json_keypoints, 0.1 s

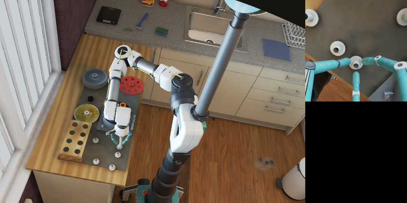R 306 -113 42, 0 0 -100, 0 -100 0, 27, tips 0 -19 199, 18 10 199, -17 10 199. Base. Camera 388 828 1610, -14 -62 -77, -99 5 14
{"arm": {"points": [306.0, -112.5, 162.0, 306.4, -89.1, 42.0, 306.5, -136.1, 42.0], "thumb": [0.0, -19.5, 199.2], "index": [17.7, 10.3, 199.3], "middle": [-17.2, 9.8, 199.5]}, "base": [0.0, 0.0, 0.000]}

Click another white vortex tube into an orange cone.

{"arm": {"points": [305.3, -113.0, 152.8, 305.9, -89.4, 32.8, 306.0, -136.7, 32.8], "thumb": [0.0, -19.7, 199.4], "index": [17.8, 10.3, 199.3], "middle": [-17.6, 9.9, 199.6]}, "base": [0.0, -0.1, 0.000]}
